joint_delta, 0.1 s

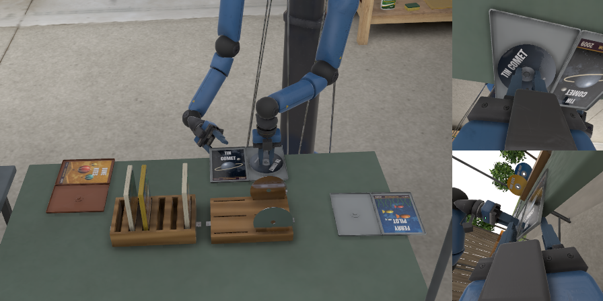R joints 11 3 50 -77 74 103, 478 -77 7, 52 86 0, 53 -32 -79, 52. L joints -15 8 90 0 -98 46, 472 109 18, 0 0 -100, 51 -86 0, 25. Torso joints 703. Base. Camera 1884 748 1303, -68 -38 -63, -48 88 -2

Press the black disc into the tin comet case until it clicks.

R500501499500500500500 L499501495500503501501 B500500500
